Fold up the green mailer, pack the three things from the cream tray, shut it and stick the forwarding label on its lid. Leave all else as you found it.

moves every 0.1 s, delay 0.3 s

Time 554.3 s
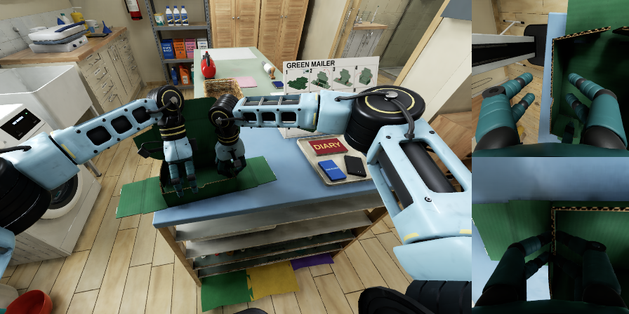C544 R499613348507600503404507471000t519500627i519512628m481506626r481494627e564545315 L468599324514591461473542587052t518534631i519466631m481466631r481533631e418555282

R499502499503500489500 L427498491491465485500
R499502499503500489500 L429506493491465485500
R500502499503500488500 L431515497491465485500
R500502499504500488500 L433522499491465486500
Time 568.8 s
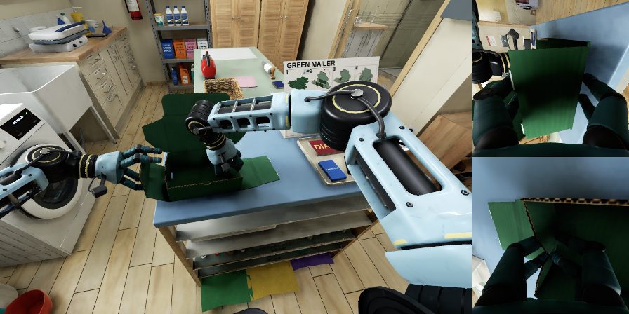C544 R499613348532594510410533473000t518498628i519513629m481507627r481493627e551543315 L444597334590535524466594490091t519554631i519447631m481447631r481554631e381568246

L504499500500501501500t499505501r500504501
L506500500r500504501
L509500501500501502500t500502500r500501501
L511500501500500502500
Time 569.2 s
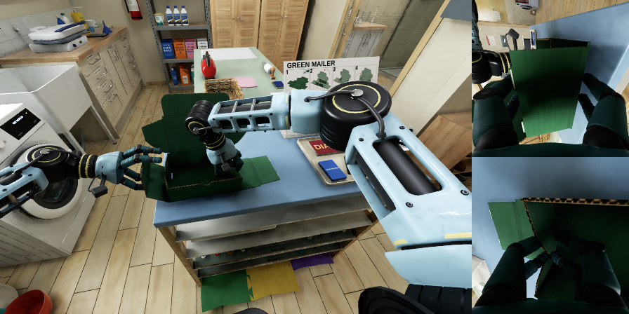C544 R499613348532594510410533473000t518499628i519513629m481507627r481493627e551543315 L444597334590536524465593490099t518558631i519443631m481443631r481558631e382568246

L512499502499500503500i500502500m500502500
L512499502499500504500t500495502i500508502m500508502r500492502
L512500502499500504500t500493502i500510502m500510502r500489502
L512501502499500505500
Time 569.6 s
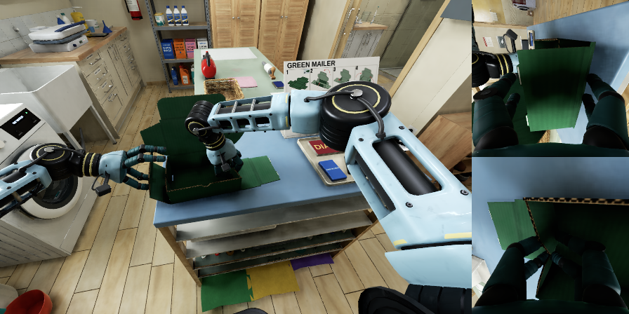C544 R499613348532594510410534473000t518499628i519513629m481507627r481493627e551543315 L446598335589538524463592490104t518561631i519441631m481441631r481562631e382568247

L512502502499500505500i500505501
L512502502499500506500t500497500i500504500m500503500r500493501
Ri499473486m500473481r500531475 L511501502498500506500i500501500m500501500r500495501
L510501502498500506500t500499499i500499499m500499499r500498500
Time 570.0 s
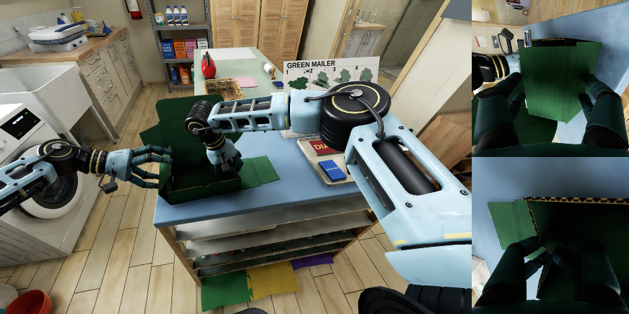C544 R499613348532594510410534473000t519499628i519513629m481507627r481493627e551543315 L450598336587544523458590489090t518556633i519450633m481450633r481556632e383567249

Li500497499m500498499
L505500500t500501500i500493499m500494499r500501500
Li500498499m500498499r500498500
Li500499499m500498499r500498500
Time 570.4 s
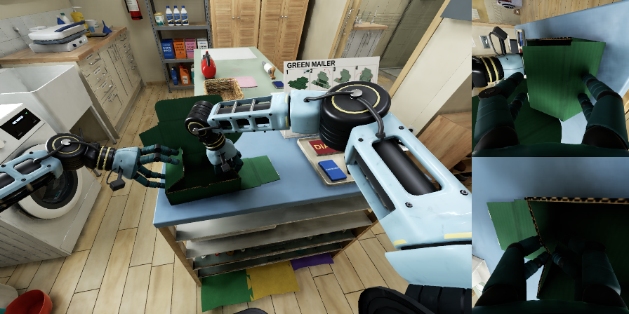C544 R499613348532594510410534473000t519499628i519513629m481507627r481493627e551543315 L453599336584550522451586487088t518555632i519451633m481451633r481555632e384565251

Lt500499500r500498500
Lt500497500i500503500m500503500r500495501
L500500499t500494500i500507501m500507501r500490501
R500502499 L499501499i500507501m500508501
L499501499t500494501i500507501m500507501r500490501
R500503499 L500502499500499500500t500494501i500506500m500506500r500491501
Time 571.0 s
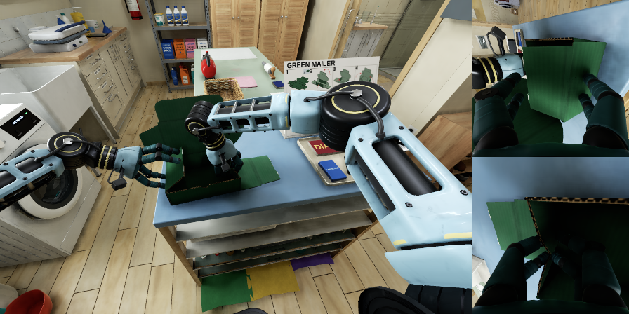C544 R499613348532594510410534473000t519499628i519513629m481507627r481493627e551543315 L453599337583551522450586487092t518556632i519449631m481448631r481556631e384564252

R500503499 L500502499500499501500t500494500r500491500
R499503499 L500502499499500502500i500504499m500504499
L501502500t500495500i500504500m500504500r500492500
R499503499 L501502500499500502500t500494500i500505499m500505499r500491500
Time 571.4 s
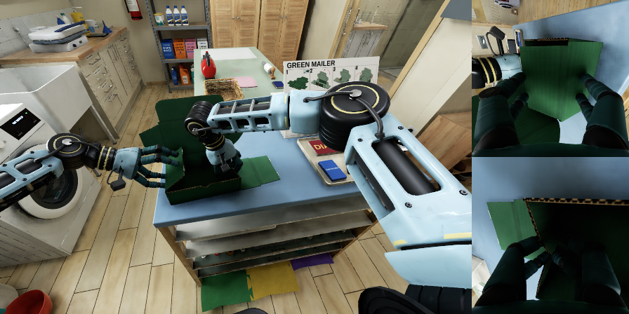C544 R499613348532594510410534473000t518499628i519513629m481507627r481493627e550543315 L452600336583552522450586487077t518550632i519457632m481457632r481550632e383564251

L500502500500500502500t500493499i500505499m500505499r500491499
R499503499 L500502499500500502500t500493499i500505499m500505499r500491499
R499503499 L500502499500500502500t500493499i500506499m500506499r500490499
R499504499 L500502499t500492499i500507499m500507499r500489499
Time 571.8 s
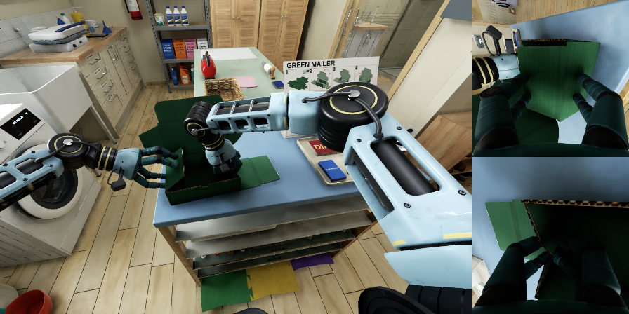C544 R498613348532594510410534473000t518499628i519513629m481507627r481493627e550544315 L452601336582554521448584486069t518546632i519461632m481461632r481545632e384564252

L500502499499500502500t500492500i500507499m500507499r500489500
L500502499t500492500i500507499m500507499r500489499
Ri499474487m500473480 L500502499499500502500t500493500i500507499m500507499r500489499
L501502500500500502500t500493500i500506500m500506500r500490499
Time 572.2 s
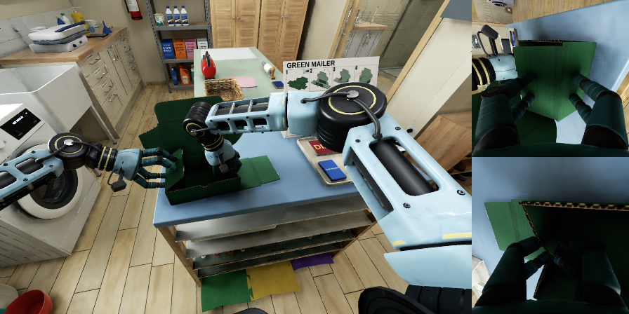C544 R498614348532594510410534473000t518499628i519513629m481507627r481493627e549544315 L451602336580556522446583486055t518539631i519467631m481467631r481539631e383564252

L501502500500500502500t500493500i500505500m500505500r500490500
L501502500499500503500t500493500i500505500m500505500
L503502500498500508500t500493499i500505499m500505499r500491499
L505501500496500514500
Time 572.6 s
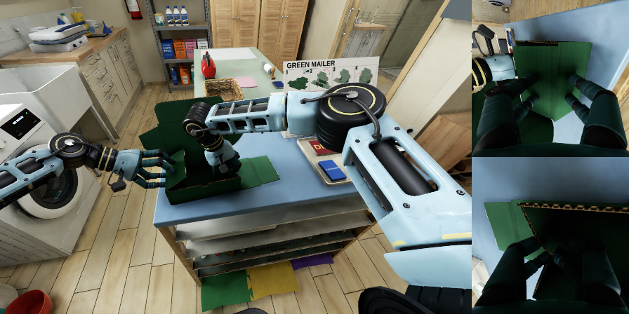C544 R498614348532594510410534473000t518499628i519513629m481507627r481493627e549544315 L451603336579558521444582485042t518532631i519475630m481475630r481532630e384563252

L507501500496500519500i500502500m500502500r500494499
L508500501497500522500t500498500i500500501m500500501r500496500e511474517
L508501500498500522500t500499500i500498501m500498501r500497500
L507501500500499522500i500497501m500497501r500498500
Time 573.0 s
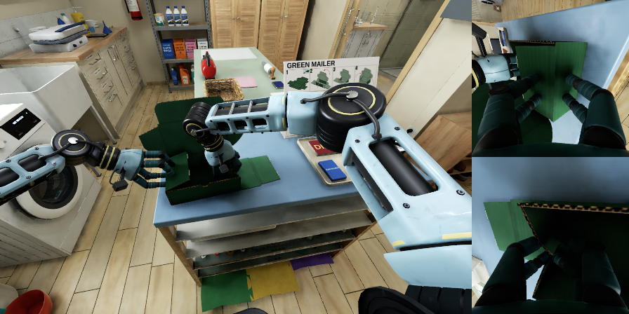C544 R498614348532594510410534473000t518499628i519513629m481507627r481493627e549544315 L451604336574565520438576483033t518528631i519479629m481479629r481527631e384561254

L506503500503498522500t500500501m500497501r500498500
L505503500507498521500i500497501r500498500
L505503501509498520500r500499500
L504503501511497519500m500498500
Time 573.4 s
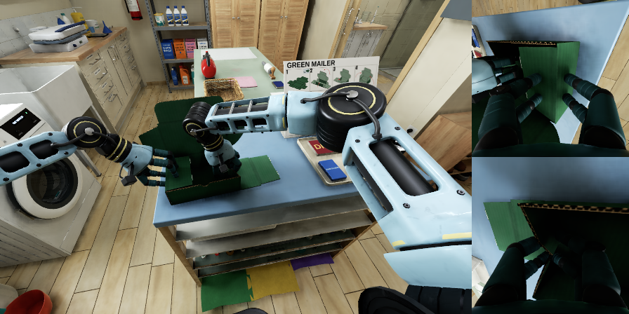C544 R498613348532594510410534473000t518499628i519513629m481507627r481493627e549544315 L452604336555582518420557481033t518528631i519479630m481478630r481528631e387552258

L504504502512497519500
L503504503513496518500i500499500
L502504503515496516500
L501504504516496515500
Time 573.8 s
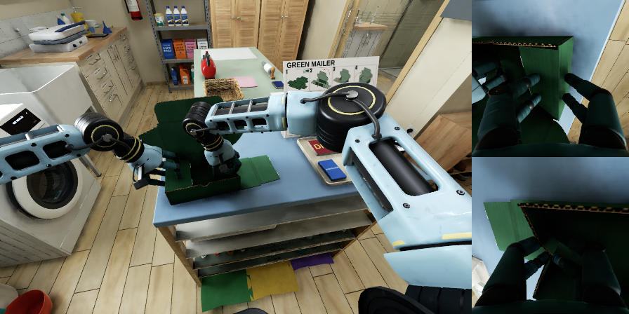C544 R497614348532594510410534473000t518499628i519513629m481507627r481493627e549544315 L453605337533590527409538483036t518528632i519476631m481476631r481528631e390545261

L502504504517497514500e506497506
L502504504517497513500e498528506
L501502504512497508500e496537505
L499501503507498504500t500499499e496529502
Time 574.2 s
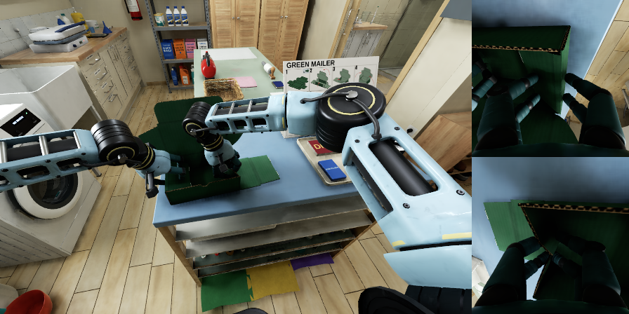C544 R497614348532594510410534473000t518499628i519513629m481507627r481493627e549544315 L453606338512588546404521484038t518528632i519474631m481475631r481528631e393540262

hold
hold
hold
L499502502502499502500t500497500i500507499m500503500r500495499
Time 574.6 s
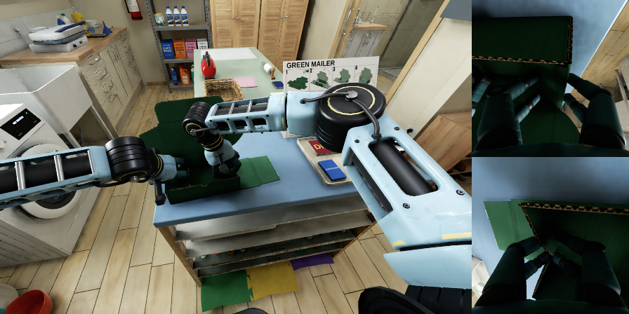C544 R497614348532594510410534474000t518499628i519513629m481507627r481493627e549544315 L453607339503583556402515483039t518529632i519474631m481475631r481529631e391549263

Rt501521485i499474487m499472479r499531474 L498503503503499503500t500492499i500514497m500510498r500489498e500508502
L497504504504498504500e501512503
L497504504504498504500t500492498i500514496m500510497r500488497e501517503
Re499503500 L498504504504498504500t500493498i500513496r500489497e502518503
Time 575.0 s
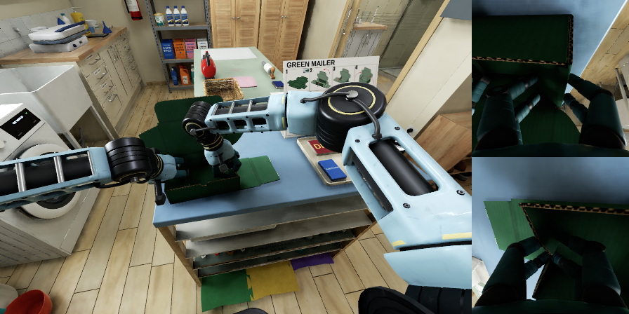C544 R497613348532594510410534474000t518499628i519513629m481507627r481493627e549544315 L453606340502582558402514483039t518529631i519474631m481475631r481528631e391549263

L498504504504499504500t500494499i500512496m500506498r500490497e502517503
Re498502500 L498504505504499504500t500491499i500514496m500507498r500487497e502516503
L498504504504499504500t500491499i500513496m500508498r500487497e502515502
L498504504504498504500t500490498i500513495m500508497r500486496e502515502
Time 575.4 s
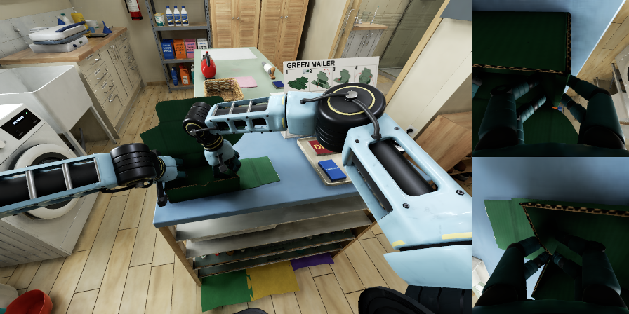C544 R497614348532594510410534474000t518499628i519513629m481507627r481493627e549544315 L452608341497579561402510482025t518523630i519482629m481486628r481522630e392554264

Ri499474487m499472479r499532474 L499504503503498504500t500491497i500515494m500508497r500486495e502514502
Ri499474487m499472479r499532474 L498505502503498504500t500490497i500516493r500485495e503514502
Ri499474487m499472479r499532474 L497506502503498504500t500490497i500518493m500509496r500484494e502513501
Rt501521486i499474487m499472479r499532474 L496507502503498504500t500489496i500519492m500510495r500483493e503515501
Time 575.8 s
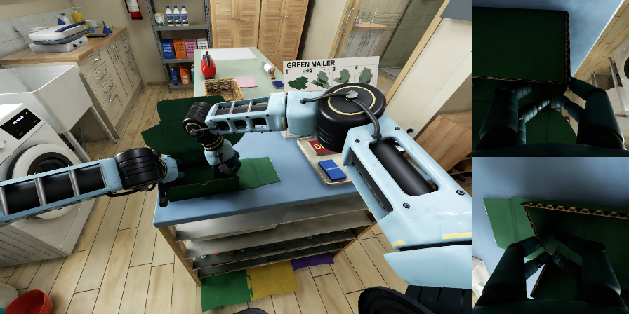C544 R497613348532594510409533474000t518499628i519513629m481507627r481493627e549544315 L450608343492576565402506480016t518518630i519486628m481493627r481517629e392560265

Ri499474487m499472479r499532474 L495507502503498503500e501515499
Ri499474487m499472479r499532474 L495507502503502499500t500488496i500521490m500512493r500481492
Ri499473487m499472479r499531474 L494507502504507495500t500486495i500520491m500513493r500478490
Ri499473487m499472479r499531474 L493507501505510492500i500522491m500514493r500477489
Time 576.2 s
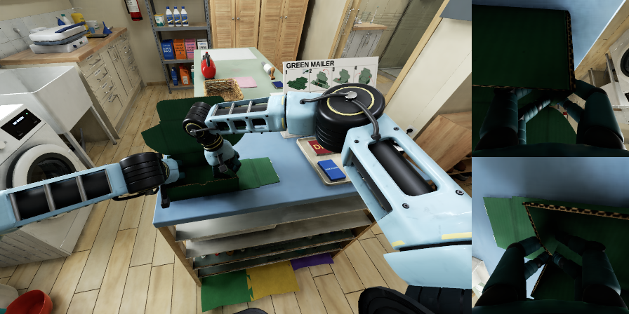C544 R497614348532594510409533474000t518499628i519513629m481507627r481493627e548544316 L450609343488574567402503478015t518518629i519486628m481493627r481516630e392563265

Ri499473487m499472479r499532474 L493507501506511491500t500485494i500523490m500515492r500477488
Ri499473487m499472479r499532474 L494507502506511490500i500525489m500517491r500476488
Ri499473487m499472479r499532474 L495507502505511490500t500486494i500527487m500519489r500476487
Ri499473487m499472479r499532474 Lt500486495i500529486m500521488r500476487
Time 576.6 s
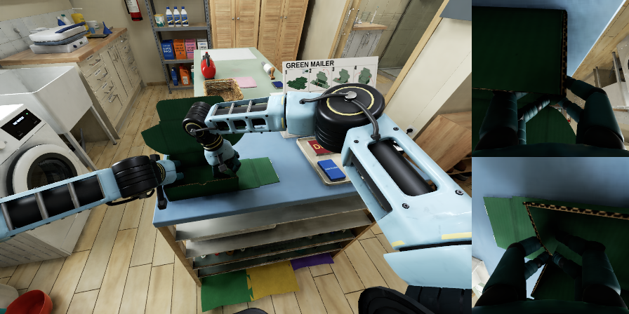C544 R497614348532594510409533474000t518499628i519514629m481507627r481493627e548544316 L449609343495571570402509484015t518516629i519485628m481492627r481515629e389566261

Ri499473487m499472479r499532474 L497506502502504497500t500486495i500530485m500522487r500475486
Ri499473487m499472479r499532474 Lt500486495i500532483m500524485r500475486
Ri499473487m499472479r499532474 Lt500485494i500533481m500525484r500474485
Ri499473487m499472479r499532474 Li500534481m500526483r500473484
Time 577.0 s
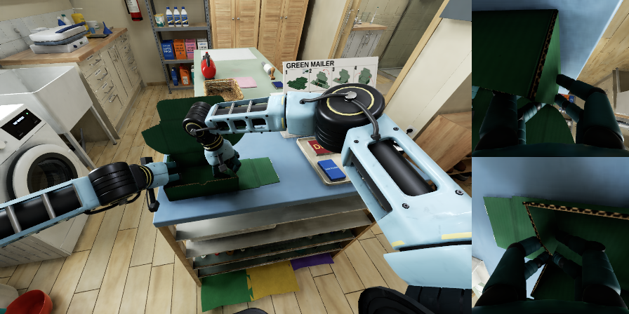C544 R497614349532594510409533474000t518499628i519514629m481507627r481493627e548544316 L449609343513567573402522498015t518514627i519483630m481490628r481513629e384567253

Rt501520486i499473487m499472479r499532474 L500500500500500500500t500484493i500535479m500527482r500472483
Ri499473487m499472479r499532474 Lt500483493i500536478m500528481r500471482
Ri499473487m499472479r499532474
Ri499473487m499472479r499532474 Lt500482492i500537477m500529480r500470481
Ri499473487m499472479r499532474 L501500499500500500500
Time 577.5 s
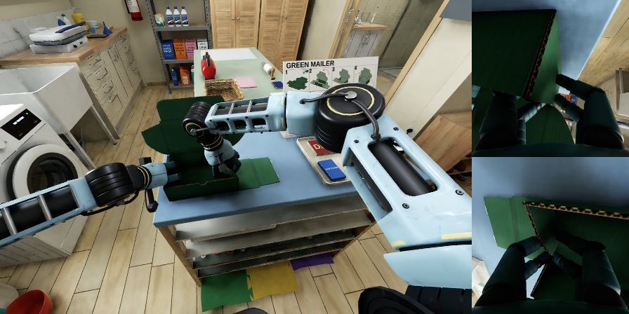C544 R497614348532594510409533474000t518499628i519514629m481507627r481493627e548544316 L449609343514567573402522498014t518513627i519483630m481490628r481513629e384567253

Ri499473487m499472479r499532474
Ri499473487m499472479r499532474 L501500500
Ri499473487m499472479r499532474
Ri499473487m499472479r499532474 Li500535479m500528481r500471482
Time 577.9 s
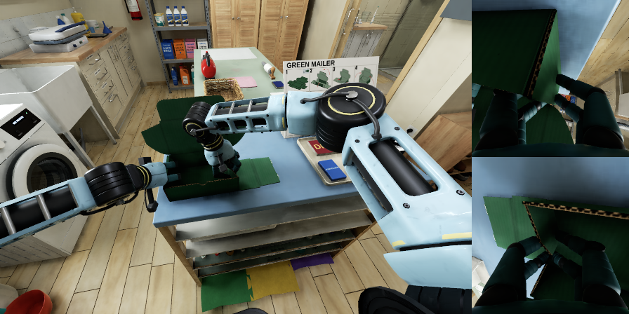C544 R497613348532594510409533474000t519499628i519513629m481507627r481493627e549544315 L449608342514567573403522498014t518513627i519484630m481491628r481513629e384567252

Ri499473487m499472479r499532474 L500502501t500491497i500518492m500514492r500485493
Ri499473487m499472479r499532474 L499505502502501501500t500501500i500499500m500499500r500501500
Ri499473487m499472479r499532474 L498507502t500502500i500498500m500498500r500502500
Ri499473487m499472479r499532474 L498507502502501502500t500504500i500497500m500497500r500504500
Ri499473487m499472479r499532474 L499506503499498504500
Ri499473487m499472479r499532474 L501503502497492507500
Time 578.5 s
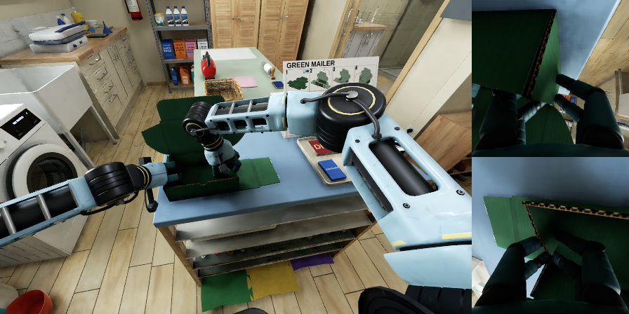C544 R497614348532594510409533474000t519499628i519514629m481507627r481493627e549544315 L449609342514567573402522498017t518514627i519482630m481489629r481514629e384567252

Ri499473487m499472479r499532474 L503502501495488511500t500499500
Ri499473487m499472479r499532474 L503502501494485513500
Ri499473487m499472479r499532474 L503503501494485514500i500502499
Ri499473487m499472479r499532474 L503503501494485514500i500503499
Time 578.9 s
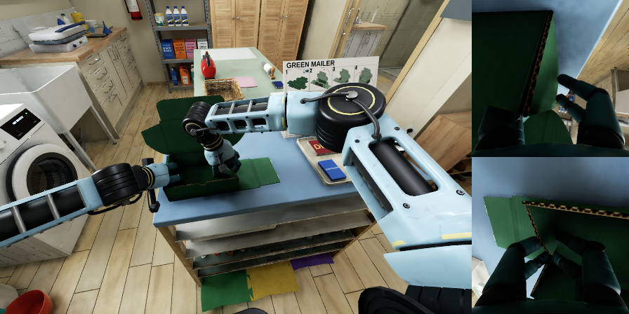C544 R497613348532594510409533474000t519499628i519514629m481507627r481493627e549544315 L449610343507569572402517493024t518518627i519478630m481486629r481517629e385567254

Ri499473487m499472479r499532474 L503502501496488511500
Ri499473487m499472479r499532474
Ri499473487m499472479r499532474 Lt500499500m500502499
Ri499473487m499472479r499532474 Li500503500
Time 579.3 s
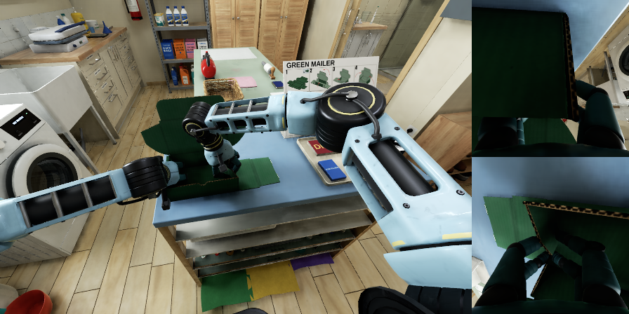C544 R497613348532594510409533474000t519499628i519514629m481507627r481493627e549544315 L449611343481573566403498474023t518517628i519478630m481486629r481517629e395567267

Ri499473487m499472479r499532474 Lt500498499
Ri499473487m499472479r499532474 Lt500500501i500499501m500497502r500503502
Ri499473486m499472478r499532473 Lt500506503i500497501m500495502r500500502
Ri499473486m499472478r499532473 Lm500495502
Ri499473487m499472479r499532474 Lt500505502r500497501
Ri499473487m499471479r499532474 Lm500498501r500496501
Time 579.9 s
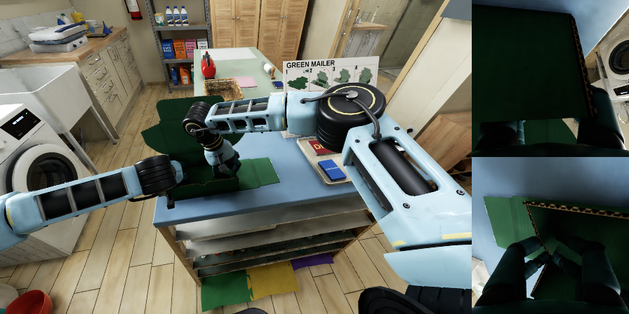C544 R497613348532594510409533474000t519499628i519514629m481507627r481493627e549544315 L449611343478573565404496472024t518518628i519478630m481485629r481519630e396567268

Ri499473487m499471479r499532474 Li500499500r500496500
Ri499473487m499471479r499532474 Lr500495500
Ri499473487m499471479r499532474 Lt500493498i500510498m500510497r500490496
Ri499473487m499471479r499532474 Lt500482494i500527491m500525489r500475488
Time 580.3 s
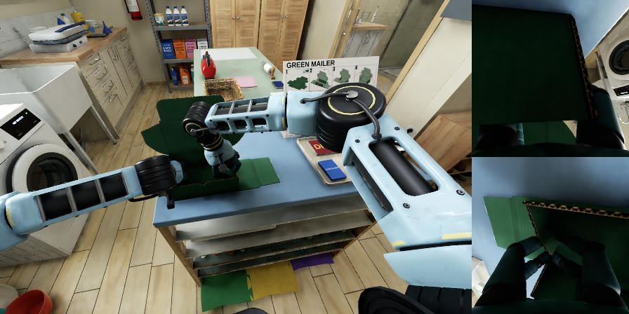C544 R497613348532594510409533474000t519499628i519513629m481507627r481493627e549544315 L449611343478573565404496472032t518524631i519475631m481481631r481516631e396567268

Ri499473487m499471479r499532474 Lt500474488i500539480m500536478r500464476
Ri499473487m499471479r499532474 Lt500479489i500538478m500534477r500462473
Ri499473487m499471479r499532474 Li500535479m500533478
Ri499473487m499472479r499532474 Lt500483492i500523487m500529481r500465475
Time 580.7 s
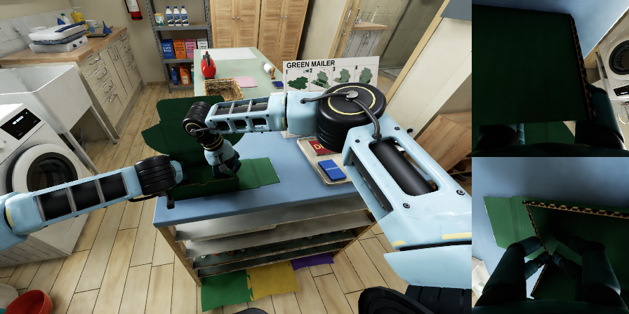C544 R497613348532594510409533474000t519499628i519513629m481507627r481493627e549544315 L449612343478573565404496472022t518517629i519479630m481486630r481514631e396567268

Rt500520487i500468479m500473482r500528481 Li500516492
hold
Li500517491
hold
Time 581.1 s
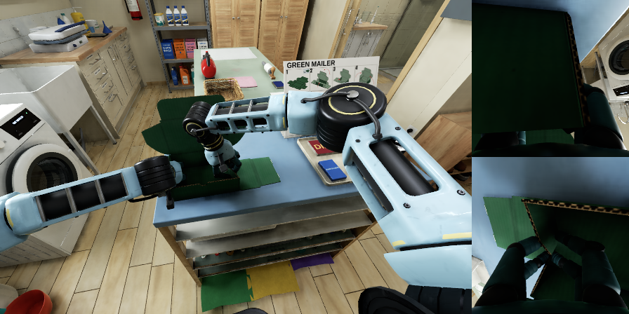C544 R497613348532594510410533474000t519499628i519513629m481506626r481492627e549544315 L449612343478573565404496472003t518512627i519493625m481491627r481510629e396567268

Rt500521486i500470480m500474482r500530479
hold
L502500499501503498500t500489495i500511495m500522487r500473482
L501501499504507494500t500492497i500505498m500518490r500477486
L500502498507511491500t500495498i500502500m500515493r500480489
L500504498508513489500t500496499i500500501m500513494r500482491
L501505498507511491500t500497500i500499501m500512495r500484492e482514474
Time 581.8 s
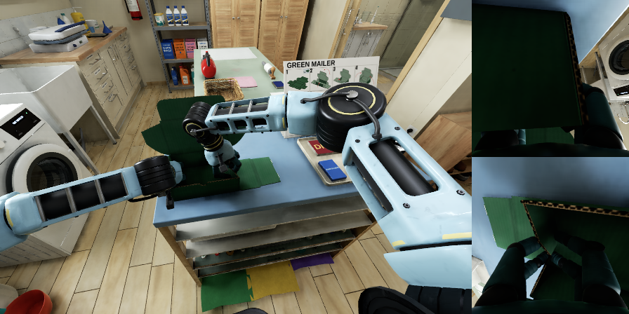C544 R497614348532594510410534474000t518498628i519512628m481506626r481492628e549544315 L449612343479573565404496472004t518512627i519492626m481491627r481510629e396567267

L501507498505508494500t500499500i500499501m500512495r500485493e490516481
L502508498i500499500m500512494r500487493e496515489
L503510498t501500500i500499500m500512494r500487494e499510495
L503510498500501499500r500488495e500506498
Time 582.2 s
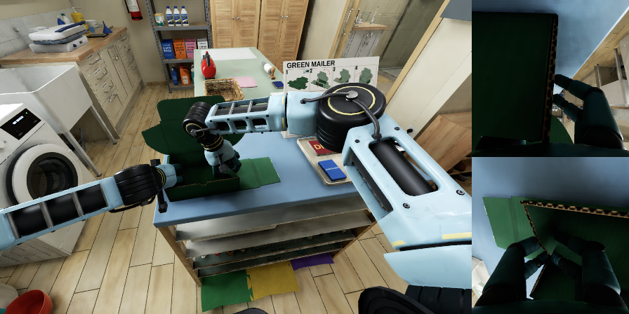C544 R497614348532594510410534474000t518498628i519512628m481506626r481492628e549544315 L449612343495569573401509485006t518511627i519489628m481489629r481510629e389569259

Rt501521486i500470482 Lt500501500i500504497m500510495r500489495
Li500504498
hold
Li500501499m500509496
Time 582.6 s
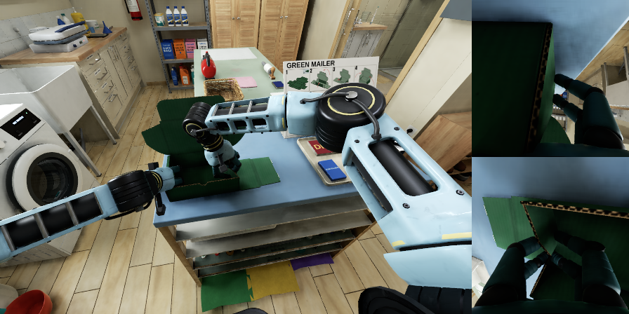C544 R497614348532594510410534474000t518498628i519512628m481506626r481492628e549544315 L449614343499566575401512489008t519512628i519488628m481489629r481510629e388573256

R501500500500500500500
Lr500489496
hold
hold
Li500502500
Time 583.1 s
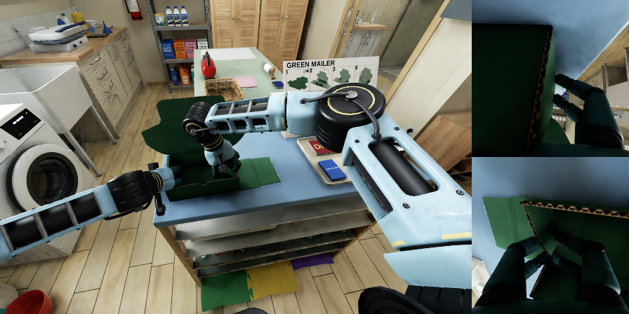C544 R497613348532594510409533474000t518498628i519512629m481506627r481492628e549544315 L449614343500567574401512489008t518513628i519489627m481489628r481510629e388573256

R501500500500500500500
hold
Li500502499
hold
Rt501514491i499479489m499482489r499521487 L502504499t500495498i500508496m500515492r500483492
R500502499501500499500t500503498i500495498m500496498r500505498 L502501499t500487494i500520489m500526484r500472483
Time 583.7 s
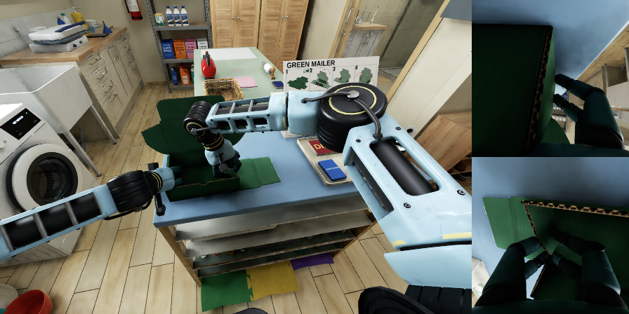C544 R498613348531594509409533474000t518498628i519512629m481506627r481492628e550544315 L449614343500567574401512489008t518513628i519490627m481489628r481510629e388573256

R500503499t500498500i500502500m500502500r500498500 L502499499t500484492i500524485m500531479r500467478
Rt500497500i500504500m500503500r500497500 L502499499500500499500
Rt500492500i500507500m500507501r500493500 Lt500486493i500523485
R501501500500501499500t500473502i500523502m500525504r500477502
R503495500500501502500t500471502i500522502m500526504r500472502 L501499499501501499500r500469479
R508479501498502509500t500480501i500514501m500519502r500480502 Lt500492497i500515491m500523486r500476486
